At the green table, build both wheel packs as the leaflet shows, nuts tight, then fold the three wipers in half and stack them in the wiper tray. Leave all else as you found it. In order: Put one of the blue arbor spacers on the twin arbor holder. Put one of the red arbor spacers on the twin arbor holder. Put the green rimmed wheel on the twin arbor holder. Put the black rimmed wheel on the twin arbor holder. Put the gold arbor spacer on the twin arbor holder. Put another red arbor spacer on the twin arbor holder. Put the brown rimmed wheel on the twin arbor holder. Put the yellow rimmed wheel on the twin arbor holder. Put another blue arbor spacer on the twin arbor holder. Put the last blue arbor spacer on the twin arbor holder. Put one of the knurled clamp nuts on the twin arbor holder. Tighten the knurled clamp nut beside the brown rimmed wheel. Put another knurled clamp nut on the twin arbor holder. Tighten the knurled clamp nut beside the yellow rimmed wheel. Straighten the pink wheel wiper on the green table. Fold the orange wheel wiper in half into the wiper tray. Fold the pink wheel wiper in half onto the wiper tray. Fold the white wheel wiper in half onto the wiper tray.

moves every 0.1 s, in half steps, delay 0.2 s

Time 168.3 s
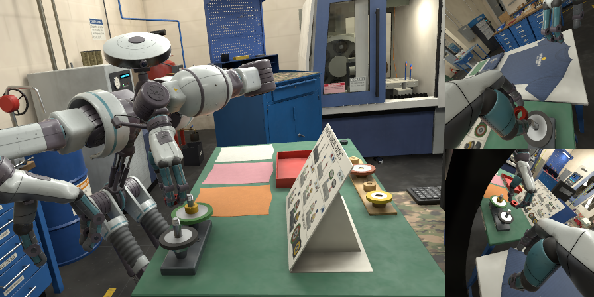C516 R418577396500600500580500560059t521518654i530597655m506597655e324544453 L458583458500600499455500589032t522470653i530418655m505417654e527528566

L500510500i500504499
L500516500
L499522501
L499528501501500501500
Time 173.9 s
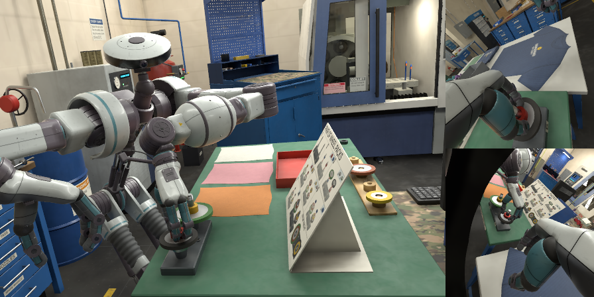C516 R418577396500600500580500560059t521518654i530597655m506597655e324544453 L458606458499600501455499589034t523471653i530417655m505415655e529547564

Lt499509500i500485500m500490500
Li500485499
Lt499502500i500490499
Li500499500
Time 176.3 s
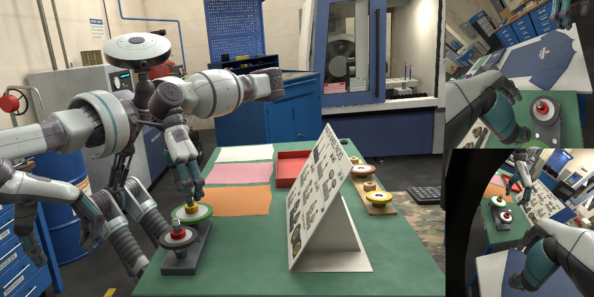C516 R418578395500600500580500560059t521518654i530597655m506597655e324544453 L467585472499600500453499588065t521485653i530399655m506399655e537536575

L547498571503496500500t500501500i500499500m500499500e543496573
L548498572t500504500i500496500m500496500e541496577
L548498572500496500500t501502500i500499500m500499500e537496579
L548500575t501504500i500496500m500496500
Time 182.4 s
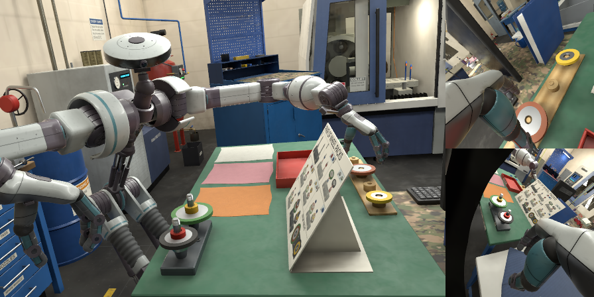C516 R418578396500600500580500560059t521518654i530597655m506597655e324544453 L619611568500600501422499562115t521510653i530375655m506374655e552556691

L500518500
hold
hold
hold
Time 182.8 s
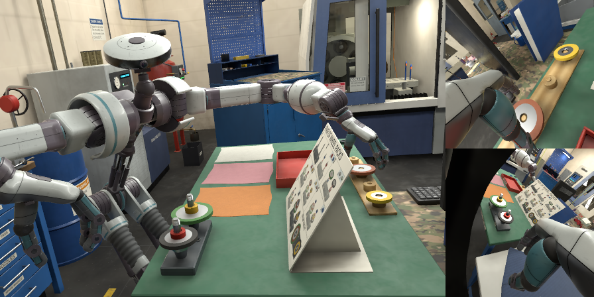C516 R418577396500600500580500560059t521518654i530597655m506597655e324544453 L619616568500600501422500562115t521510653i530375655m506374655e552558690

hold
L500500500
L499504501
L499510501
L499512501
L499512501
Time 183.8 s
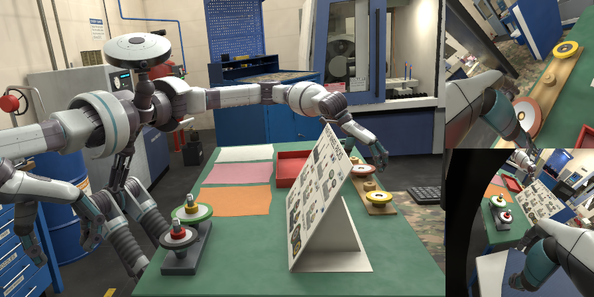C516 R418578396500600500580500560059t521518654i530597655m506597655e324544453 L618619568500600501422500562115t521510653i530375655m506374655e552559690

L500508500
hold
hold
hold
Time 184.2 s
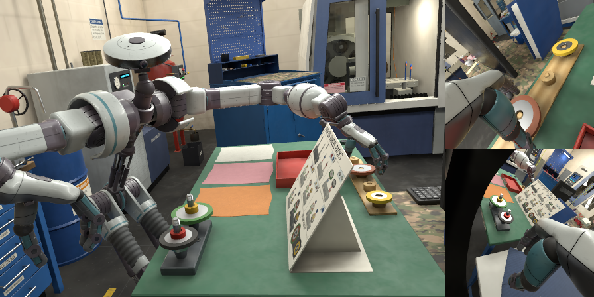C516 R418578396500600500580500560059t521518654i530597655m506597655e324544453 L618621568500600501422500562115t521510653i530375655m506374655e552560690

Lt500497500i500503500m500503500
Lt500495500i500505500m500505500
Lt500495500i500504500
Lt500495500i500504500m500505500
Lt500495500i500504500m500505500
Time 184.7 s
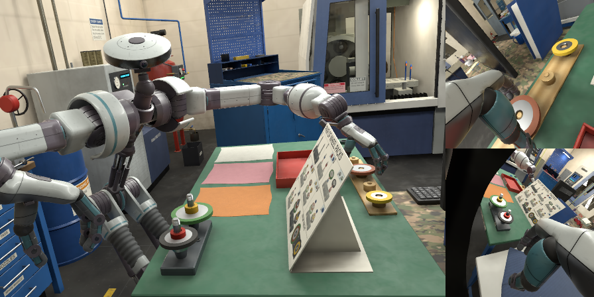C516 R418578396500600500580500560059t521518654i530597655m506597655e324544453 L618621568500600501422500562107t522506653i530379655m506378655e552560690

Lt499500500i500504500m500505500
Lt500502500i500504500m500505500
Li500504500m500505500
Li500504500m500505500
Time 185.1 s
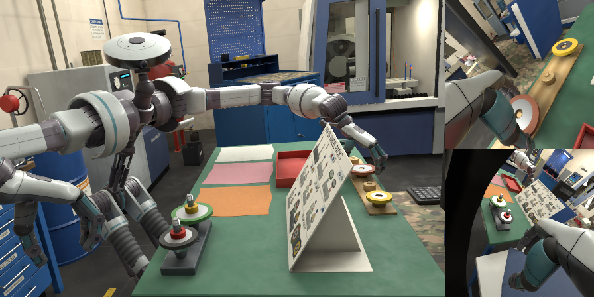C516 R418577396500600500580500560059t521518654i530597655m506597655e324544453 L618621568500600501422500562099t521503653i530384655m506384655e552560690

Li500504500m500505500
Li500498500m500505500
Lt500499500i500499500m500500499
Lt500492501i500503500m500501500
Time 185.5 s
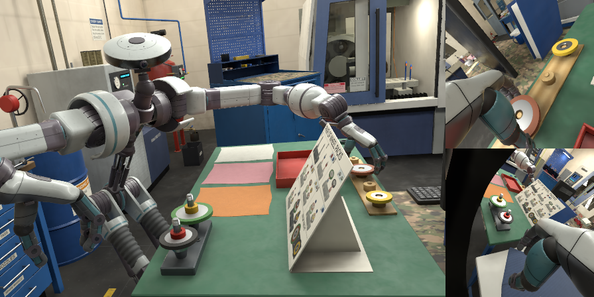C516 R418578396500600500580500560059t521518654i530597655m506597655e324544453 L618621568500600501422500562095t521505653i530388655m506389655e552560690

Lt500485502i500509500m500503500
Lt500482502i500511500m500506500
hold
Lt500484501i500511500m500507499
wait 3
L500496500
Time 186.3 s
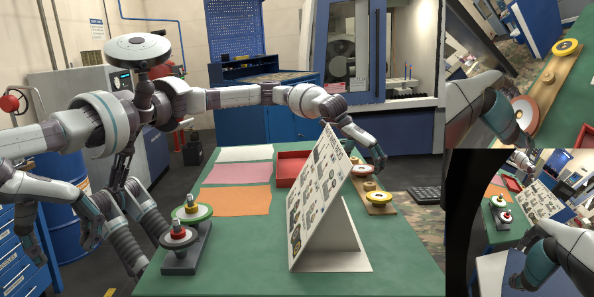C516 R418578396500600500580500560059t521518654i530597655m506597655e324544453 L618621568500600501422500562091t521502654i530390655m506390654e552560690

L500494500
L500490500
L500486500
L500482500
L499480499
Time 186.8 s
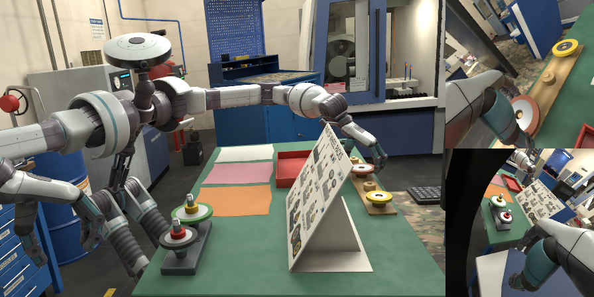C516 R418578396499600500580500560059t521518654i530597655m506597655e324544453 L618620568500600501422500562091t521502654i530390655m506390654e552560690

L499474499
L500470500
L500468500
L500468500e500486500
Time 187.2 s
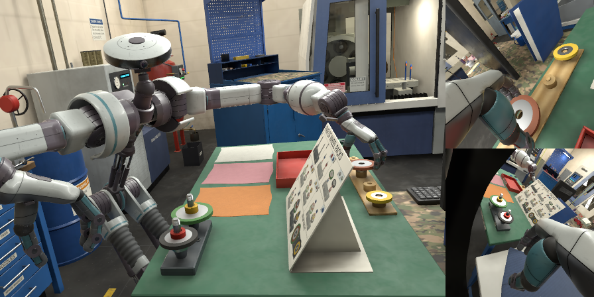C516 R418578396500600500580500560059t521518654i530597655m506597655e324544453 L618615568500600500422500562091t521502654i530390655m506390654e552559690

L500478500e500488500
Le500492500
hold
L500498500
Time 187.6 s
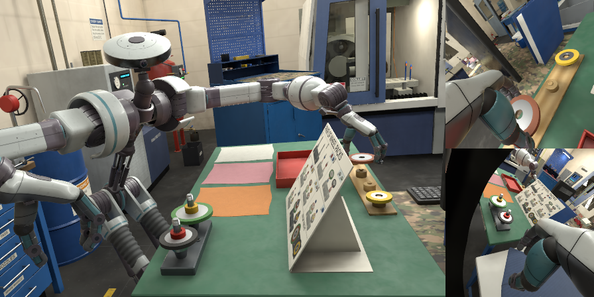C516 R418577396500600500580500560059t521518654i530597655m506597655e324544453 L618610568500600501422500562091t521502654i530390655m506390654e552556690

L499498501
L492492506
L484484515500502500500
L476472527t502484501i499510500m500506500
L468464536500504500500
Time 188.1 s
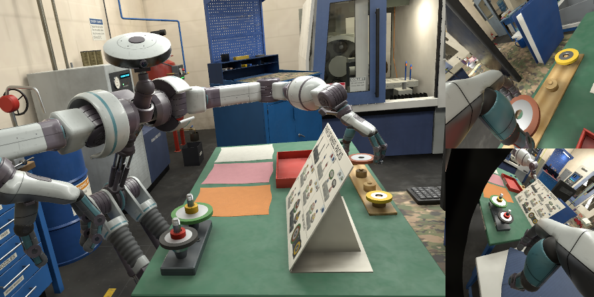C516 R418578395499600500580500560059t521518654i530597655m506597655e324544453 L618610568500600501422500562091t521502654i530390655m506390654e551556691

L458458541500506500500
L451458540
L444460533500504503500
L439464526500506503500t499484501e478482540
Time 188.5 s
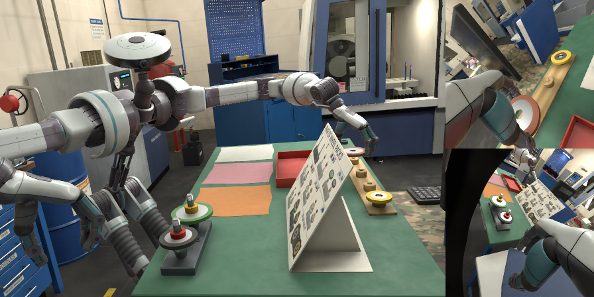C516 R418578396500600500580500560059t521518654i530597655m506597655e324544453 L611604575501600501424500565091t523502653i530390655m506390654e548554699

L434468517501508501500
L427472510501508501500
L422478500500508503500
L420480496499508501500
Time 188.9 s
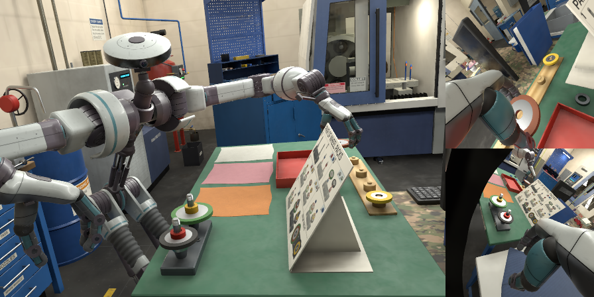C516 R418578396500600500580500560059t521518654i530597655m506597655e324544453 L599596581501600500426500567091t522502653i530390655m506390654e543551708

L419482492500508500500
L419482492501506501500
L419482492500506503500
L419480492500508503500
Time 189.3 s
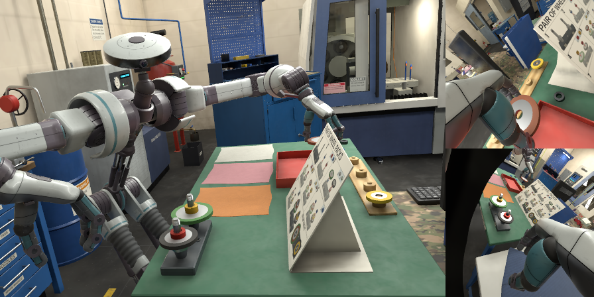C516 R418578396500600500580500560059t521518654i530597655m506597655e324544453 L582592580501600500430500572091t522502653i530390655m506390654e540551712

L419480492501508501500e499486504
L419482492501508501500
L417482491500508500500
L417482491499508501500
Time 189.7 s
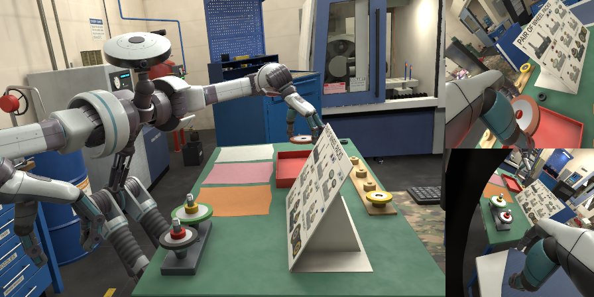C516 R418577396500600500580500560059t521518654i530597655m506597655e324544453 L565589579500600501434500575091t522502653i530390655m506390655e539550713

L420482488500508503500
L422484482500508503500
L428488473501506501500
L430490467501506501500e527484454
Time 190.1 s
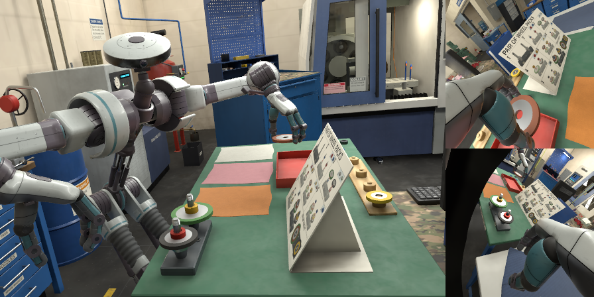C516 R418578396500600500580500560059t521518654i530597655m506597655e324544453 L548585577500600500438500578091t522502653i530390655m506390655e540548712

L434492457501506501500e532484443
L438494450e536482430
L440496444500504500500e538486421
L443498441500504500500e536484414
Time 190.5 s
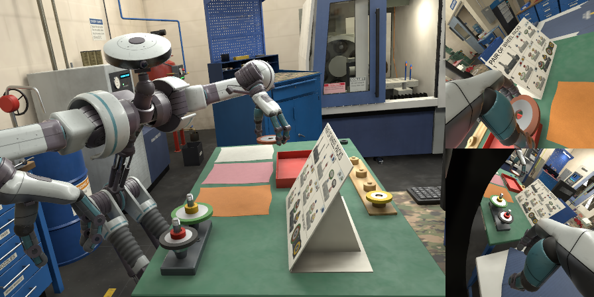C516 R418578396499600500580501560059t521518654i530597655m506597655e324544453 L534583570500600501441499581091t522502653i530390655m506390655e546546703

L443498438499504501500
L441496437499504501500
L443500438500504500500
L443498438500504500500e522482400
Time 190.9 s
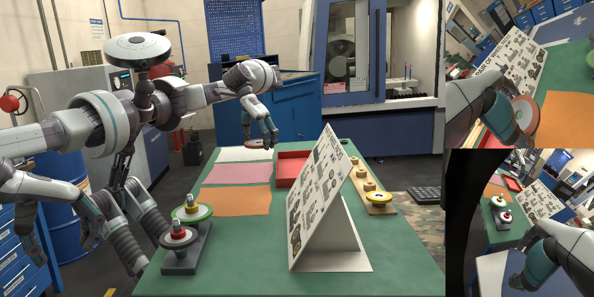C516 R418577396499600500580501560059t521518654i530597655m506597655e324543453 L522583558500600501444500583091t522502653i530390655m506390655e553542685

L443498438500504500500e517478400
L444498440500504500500
L443496438499506501500
L443498438
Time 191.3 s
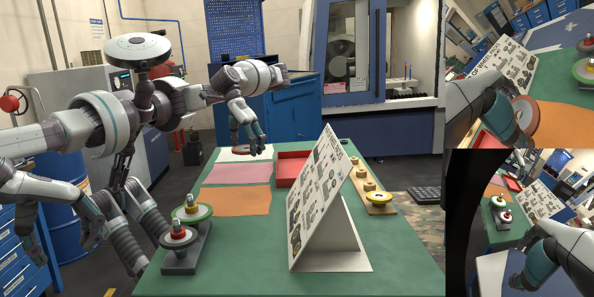C516 R418578396499600500580501560059t521518654i530597655m506597655e324544453 L510583545500600501446499584091t522502653i530390655m506390655e558539664

L444498440499504499500e498484400
L443498438499504499500e493482400
L441496440500504500500e490484403
L441498440500504500500e487490403
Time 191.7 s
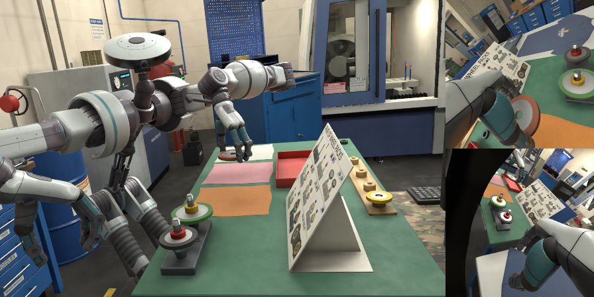C516 R418577396499600500580501560059t521518654i530597655m506597655e324544453 L498583532500600501448499586091t522502653i530390655m506390655e560537643

L444498440499504501500e482488409
L443498438499504501500
L443498438500504500500
L443498438499504499500
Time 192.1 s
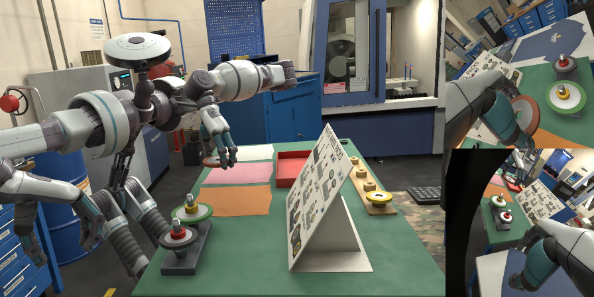C516 R418577395499600500580501560059t521518654i530597655m506597655e324544453 L486582519500600501451499587091t522502653i530390655m506390655e557534622

L446500441499504499500e471490421
Re500508497 L446504444499504501500e470492425
L450508448499504501500t499484501m501506499
L456514453497504500500
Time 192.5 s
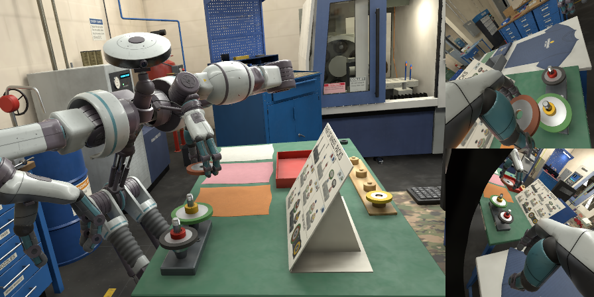C516 R418578395499600500580501560059t521518654i530597655m506597655e324544453 L474582506500600501453499588091t522502653i530390655m506390655e552533604

L468528466
L479532479
L490530491
L497528497500500500500
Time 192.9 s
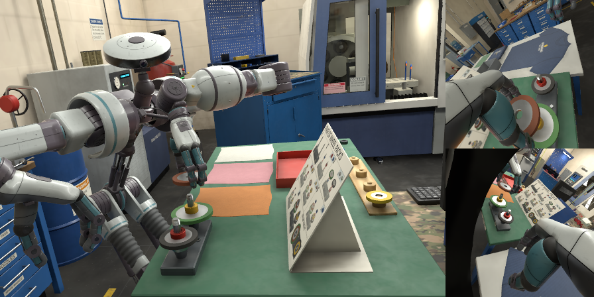C516 R418578395499600500580501560059t521518654i530597655m506597655e324545453 L465586496500600501455500590091t521502653i530390655m506390654e546534591

L500524500e500510497
Re499496501 L500520500e501504499
L499512501
L500508500
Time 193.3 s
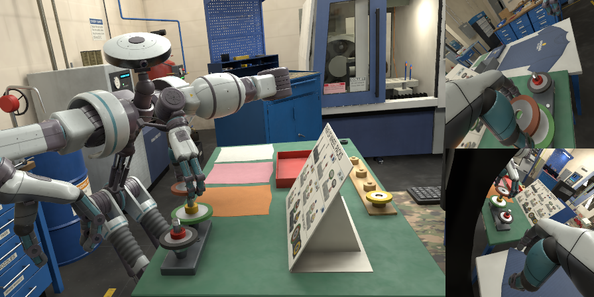C516 R418577396500600500580501560059t521518654i530597655m506597655e324545453 L464592495500600501455500589091t521502653i530390655m506390654e545538588

hold
hold
hold
hold
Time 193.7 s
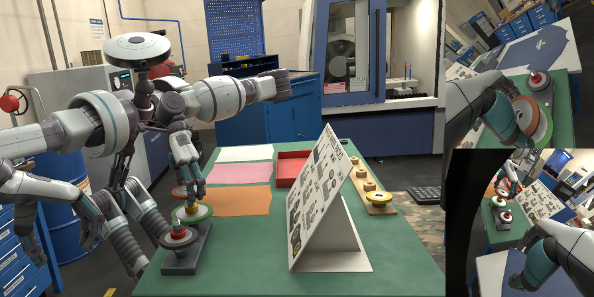C516 R418578396499600500580500560059t521518654i530597655m506597655e324544453 L464595495500600500455500590091t521502653i530390655m506390654e546539588

L499498501
Lt501484502m500506500
L497500503
L499504501
L499506501
L500506500
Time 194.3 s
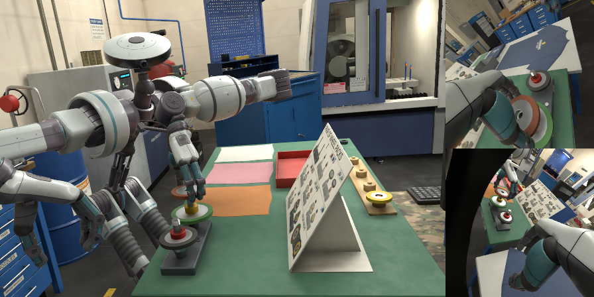C516 R418578396500600500580500560059t521518654i530597655m506597655e324544453 L464595495500600500455500589091t521502654i530390655m506390654e546539588

L499506501
L500506500
L500506500
L500508500
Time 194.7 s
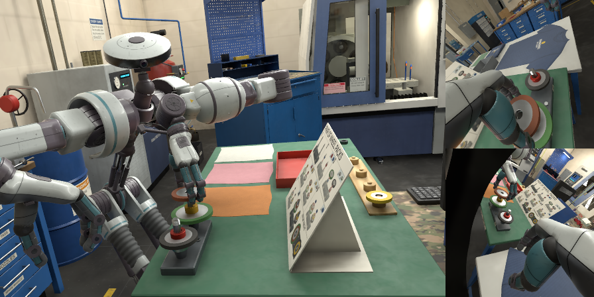C516 R418578396500600500580500560059t521518654i530597655m506597655e324544453 L464596495500600500455500590091t521502654i530390655m506390655e546540588

L499510501
L497510500
L497510500
L499510501
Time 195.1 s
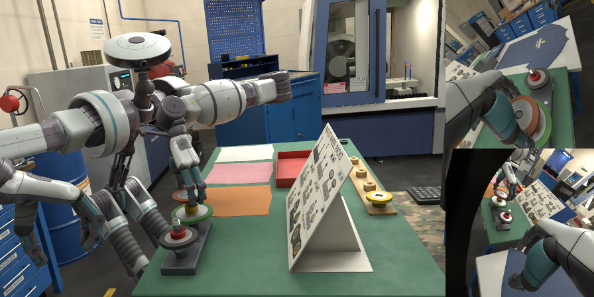C516 R418578395499600500580500560059t521518654i530597655m506597655e324544453 L464598495500600500455500589091t521501654i530390654m506390655e546541588

L499512501t502485501
L499512501
L499512501
L499512501
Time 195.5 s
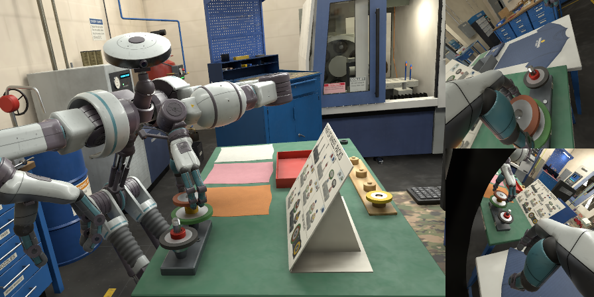C516 R418578396500600500580500560059t521518654i530597655m506597655e324544453 L464601495500600500455500590091t521501654i530390654m506390655e546542588

L497512500
L497512500e499498499
L499510501e499500499
L497508503e500502500
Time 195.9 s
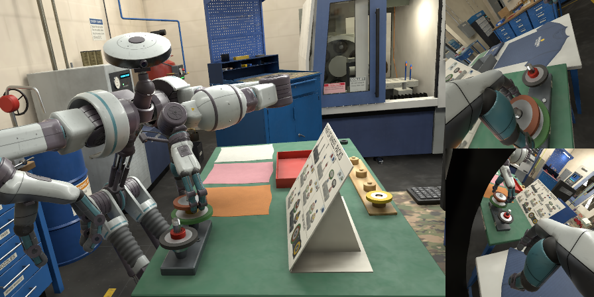C516 R418578396499600500580500560059t521518654i530597655m506597655e324544453 L464603495500600500455500590091t521501653i530390654m506390655e546544588

L497508503
L497502500
hold
hold
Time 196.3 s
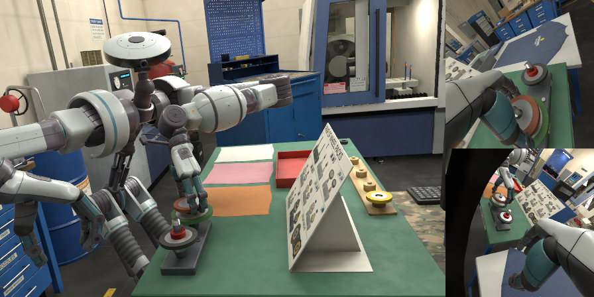C516 R418578395500600500580500560059t521518654i530597655m506597655e324544453 L464605495500600500455500589091t521501654i530389654m506389655e546544588

hold
L500498500
hold
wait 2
L500500500t501487501i499509500
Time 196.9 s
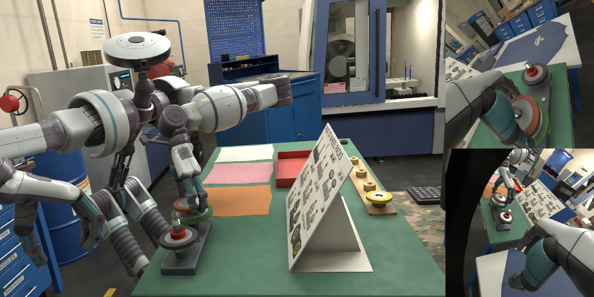C516 R418578396500600500580500560059t521518654i530597655m506597655e324544453 L464605495500600500455500590091t521501654i530389654m506389655e546544588

Lt501495501i500504500m500503500
Lt499500500i500499500m500499500
Lt499500500
Lt499500500i500499500m500499500
Lt500501500i500499500m500499500
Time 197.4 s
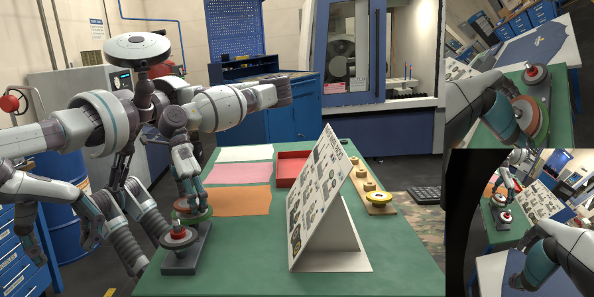C516 R418578396500600500580500560059t521518654i530597655m506597655e324544453 L464605495500600500455500590093t522503653i530389654m506389655e546544588

Lt500502500i500498500m500497500
Lt501506500i500493500m500492500
Lt501508499i500488500m500488500
Lt500508498i500490500m500488500
Lt500504499i500494500m500493500
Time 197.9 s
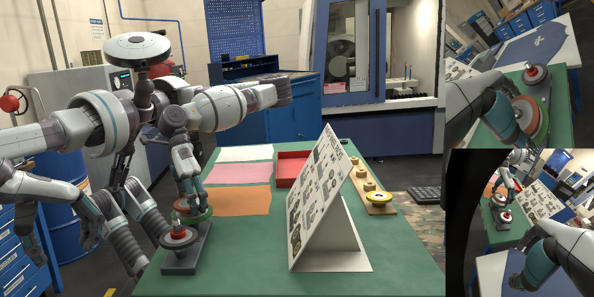C516 R418578396500600500580500560059t521518654i530597655m506597655e324544453 L464605495500600500455500590102t521507653i530384654m506384655e546544588

Lt500501500
Lt500498501
hold
hold
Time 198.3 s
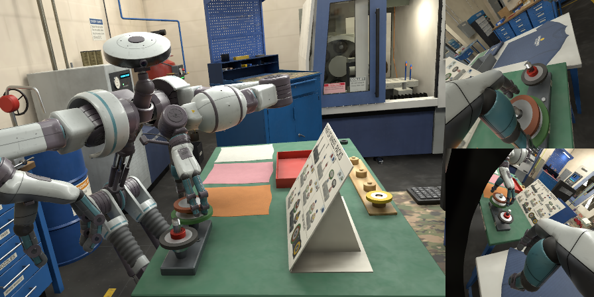C516 R418577396500600500580500560059t521518654i530597655m506597655e324544453 L464605495500600500455500590119t521514652i530373654m505373655e546544588

hold
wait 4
L497490500
L497476500
L497456500
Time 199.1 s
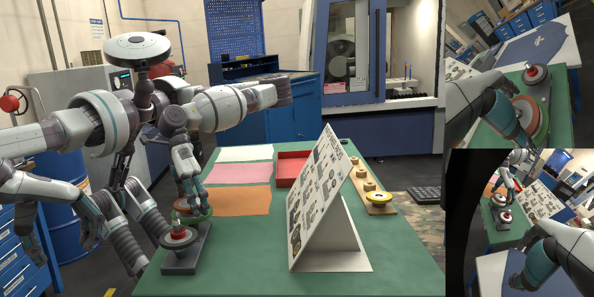C516 R418577396500600500580500560059t521518654i530597655m506597655e324544453 L464605495500600500455500590118t522511653i530373655m505373655e546544588

L501444501
L507438507e502460513
L516440515e509458526
Re500500500 L526450525
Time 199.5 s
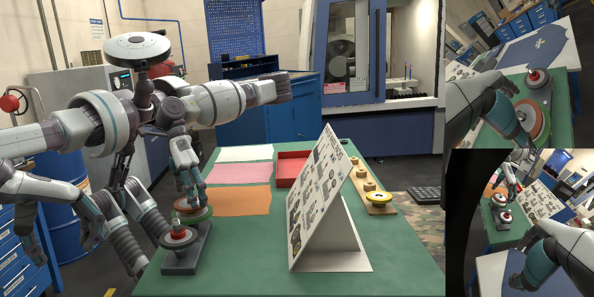C516 R418578396500600500580500560059t521518654i530597655m506597655e324544453 L464597495500600500455500589118t522511653i530373655m505373655e546541588

L533462535t500499500i500501500m500501500
L544482547e529496563
L553484552500502500500t500498501e532492579
L557496559e534502589
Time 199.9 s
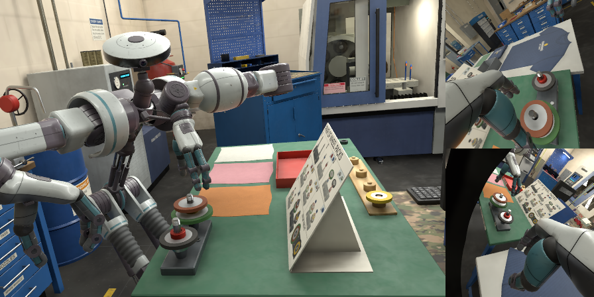C516 R418578396499600500580500560059t521518654i530597655m506597655e324544453 L468587500500600500455500590117t522511653i530374655m505373655e549535595

L557500562m500501500e531506592
L560500562i500501500
L559500560
L559500560503502500500t500498501i500502501
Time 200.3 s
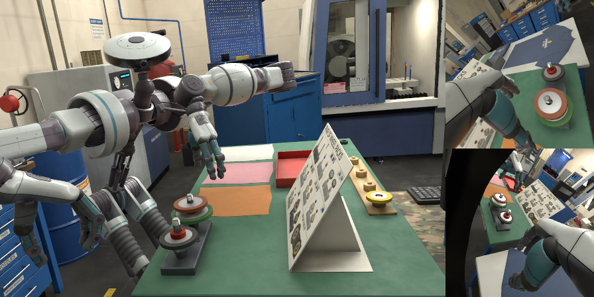C516 R418577396500600500580500560059t521518654i530597655m506597655e324544453 L479585512500600500456500590115t522509653i530374655m505374655e555535613

L559500560t500494501i500504501m500502500e516510600
L559500560500502500500t500499500i500501500m501500500e510508606
L557500562t500498501i500502500m500501500e506510607
L559500563t500503499i500498499e501512608
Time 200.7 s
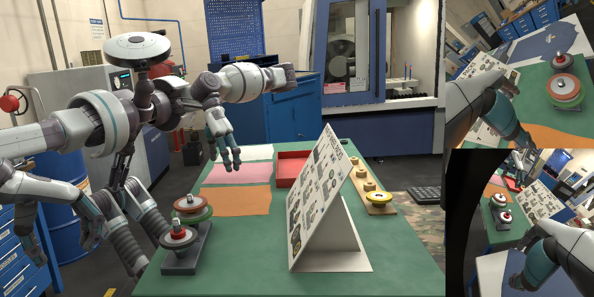C516 R418578395500600500580500560059t521518654i530597655m506597655e324544453 L492585525500600501457499590110t522507654i530377655m505375655e559538634

L560502562t500499500i500499500e496512606
L559498560t500495501i500502501m500502500
L559500560t500501500i500499500m501500500
L559498560500502500500t500498500i500502500m500501500
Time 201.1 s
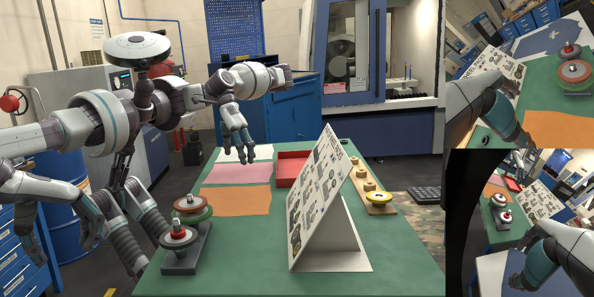C516 R418577396500600500580500560059t521518654i530597655m506597655e324543453 L504585538500600500458500591110t522506654i530377655m506376655e559540657

L559498560t500503499i500498499m500501500
L557500562m499500500e472510598
L560500562t500497500i500501500m500502500e467506597
L559500560503502500500t499500500i500501500m500501500e466506590
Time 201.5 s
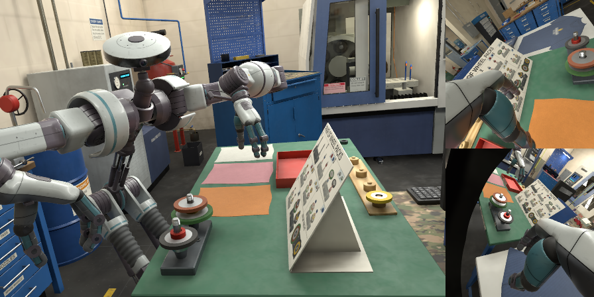C516 R418578396500600500580500560059t521518654i530597655m506597655e324544453 L516584550500600500459500591106t522504654i530378655m506377655e555544679

L559498560t500499500
L559502560t500495501i500503501m500502500
L561502557500500500500t500500499i500502500
L564502549t500499500m500501500
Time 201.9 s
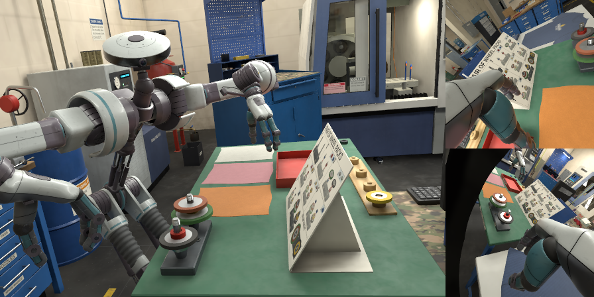C516 R418577395500600500580500560059t521518654i530597655m506597655e324543453 L528584563500600501460499592106t521505654i530378655m506378655e548545698

L567504539500502500500t500503499i500498499m500501500
L572506527500506500500t500501500m501500500
L575510518500510500500i500501500m500501500
L578512508500512500500t500498500
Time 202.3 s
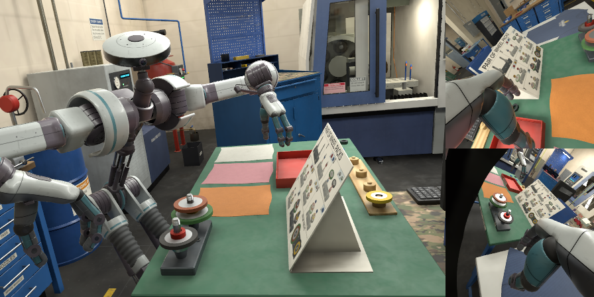C516 R418577396500600500580500560059t521518654i530597655m506597655e324543453 L541585574500600500460500592103t522503654i530380655m506380655e540548712

L582514501501510499500t500494501i500504501m500502500
L585514498501510499500t500499500i500502500e509500487
L583514497500512500500t500497500i500502500
L583512497499512499500t500502499i500498499m500501500
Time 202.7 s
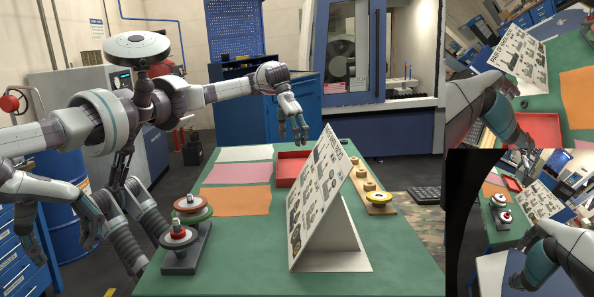C516 R418577396500600500580500560059t521518654i530597655m506597655e324543453 L557587576500600501468499595100t522501654i530381655m506381655e539550714

L583512497499510499500i500498500m499500500
L585514498500510500500t500497500i500502500m500502500
L583514497500510500500t500499500i500502500m500501500
L582514495500510497500t500497500i500501500e517502472
